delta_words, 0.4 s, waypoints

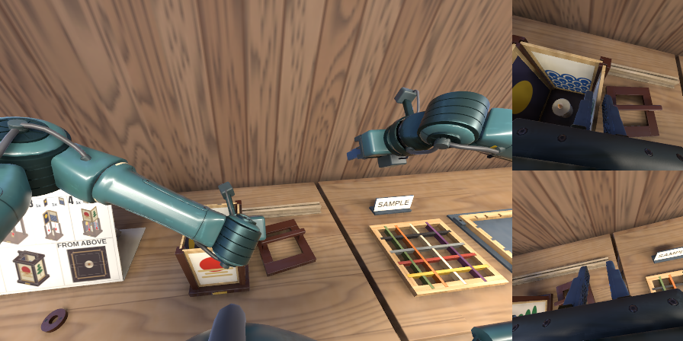R 256 254 398, -8 72 69, 99 1 11, 28. L -45 412 312, -7 72 69, 100 0 10, 16. Base. Camera 608, 0 60 80, 100 0 0

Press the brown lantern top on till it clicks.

R left 1 down 1 L left 1 up 2 away 1 ccw 1 open 6 B500500500
